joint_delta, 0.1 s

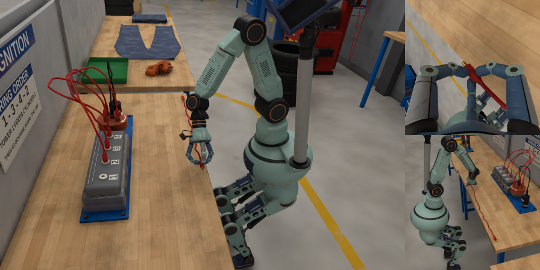R joints -9 8 133 62 41 44, 307 206 57, -2 61 -80, 4 -79 -61, 16, tips 0 -17 130, 15 6 132, -14 6 132. Torso joints 158. Base. Camera 514 1176 834, -17 -82 -54, -98 16 6

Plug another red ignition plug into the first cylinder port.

R485495416375568537484t500503499i489496493m511496493 B500500500
